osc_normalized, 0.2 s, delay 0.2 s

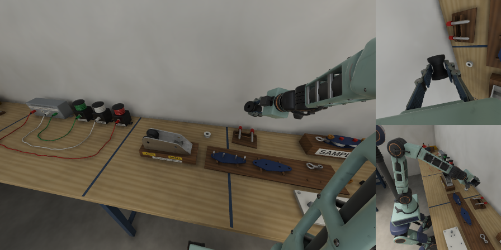R 609 -40 261, 76 22 -62, -65 11 -75, 39. Base. Camera 4 152 616, 76 15 -64, 20 -98 0

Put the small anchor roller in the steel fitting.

[-0.085, 0.196, -0.003, -0.190, -0.003, 0.132, 0.99, 0.000, 0.000, 0.000]
